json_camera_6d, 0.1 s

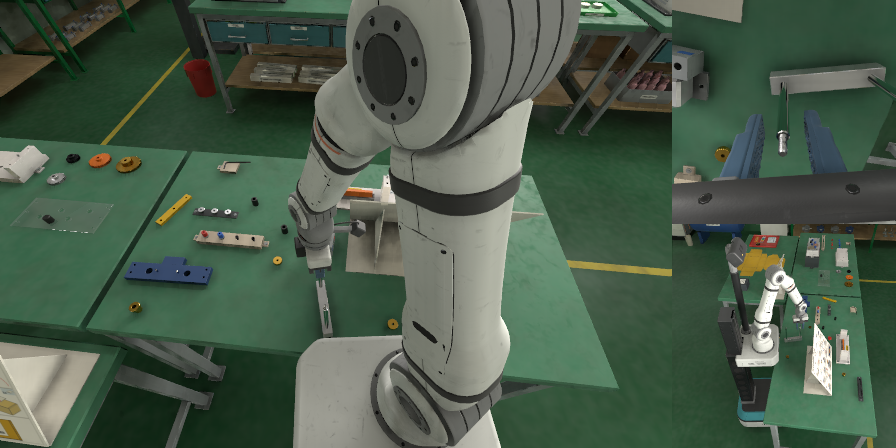R -41 100 700, 0 59 81, 17 79 -59, 32. Base. Head -2 53. Camera 764, 0 -60 -80
{"arm": {"position": [-0.041, 0.100, 0.700], "rotation": [0.986, -0.135, 0.097, 0.166, 0.794, -0.585], "gripper": 0.032}, "base": [0.000, 0.000, 0.000], "head": [-0.036, 0.932]}

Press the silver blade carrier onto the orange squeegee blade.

{"arm": {"position": [-0.040, 0.114, 0.718], "rotation": [0.986, -0.135, 0.097, 0.166, 0.795, -0.584], "gripper": 0.032}, "base": [0.000, 0.000, 0.000], "head": [-0.034, 0.932]}
